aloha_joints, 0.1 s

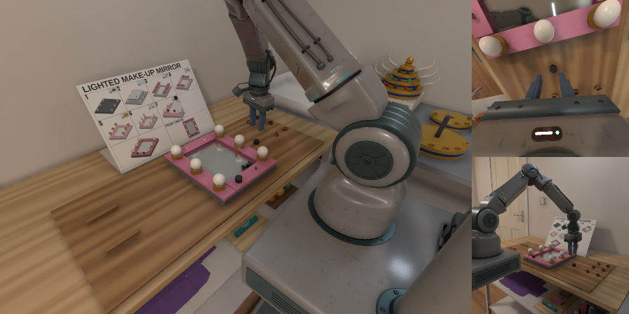R joints -3 47 -47 110 49 45 31, 471 -252 97, 0 0 -100, 98 -22 0, 34. Torso joints 542. Base. Camera 19 410 534, 52 -62 -59, -77 -64 0
[-0.059, 0.829, -0.814, 1.918, 0.860, 0.789, 0.546, 0.31, 0.542, 0.000, 0.000, 0.000]

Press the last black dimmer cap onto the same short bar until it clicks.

[-0.004, 0.892, -0.764, 1.882, 0.905, 0.757, 0.521, 0.31, 0.542, 0.000, 0.000, 0.000]
